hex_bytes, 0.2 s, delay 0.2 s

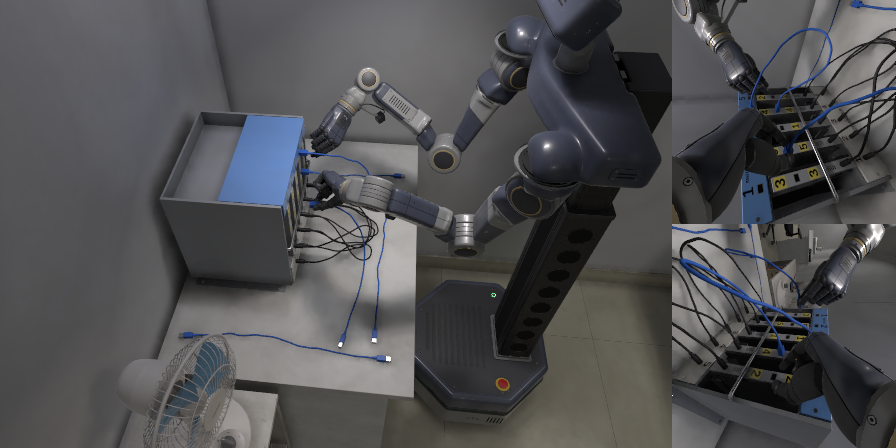R -76 980 1091, -73 69 1, -6 -5 -100, 8, tips 15 30 125, 16 63 125, 7 43 74, -10 40 66, -21 40 59. L -64 977 883, -71 71 1, 0 2 -100, 1, tips 15 -36 124, 16 -60 126, 6 -45 63, -10 -43 56, -22 -42 51. Base. Camera 1234, -1 77 64, 100 2 0

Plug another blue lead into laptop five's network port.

800800800800800800E9F8008008008008008008008008008008008008008008008027B985D84281E841FFF80081B80C7FD7E0817800800800800800800800800800800800800
